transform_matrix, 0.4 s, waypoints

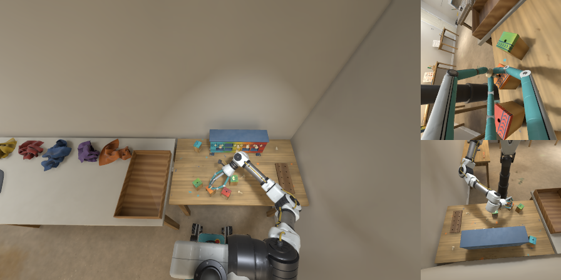R 393 26 925, -52 65 -55, 35 -43 -83, 14, tips 0 -15 199, 10 6 198, -11 6 198. Base. Camera 46 -2 2040, 54 4 -84, 8 -100 0
matrix: 0.778 0.350 -0.522 0.393 0.628 -0.426 0.651 0.026 0.005 -0.834 -0.551 0.925; gripper: 0.014; thumb: 0.000 -0.015 0.199; index: 0.010 0.006 0.198; middle: -0.011 0.006 0.198
base: 0.000 0.000 0.000

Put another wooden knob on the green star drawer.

matrix: 0.778 0.328 -0.535 0.392 0.628 -0.407 0.663 0.026 -0.001 -0.852 -0.523 0.920; gripper: 0.000; thumb: 0.000 -0.007 0.197; index: 0.008 0.000 0.197; middle: -0.007 0.000 0.196
